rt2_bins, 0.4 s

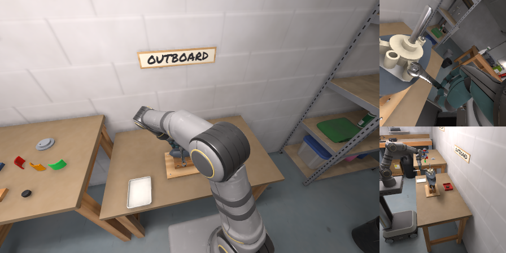R 424 97 299, 1 -1 -100, -16 -99 0, 2, tips 14 30 90, 15 51 93, 6 38 52. Base. Head -12 44. Camera 20 140 817, 70 -15 -69, -21 -98 0

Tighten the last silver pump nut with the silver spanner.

0 128 131 128 130 128 117 255 128 123 130 126 133 131 128 127 130 128 128 128 128 128
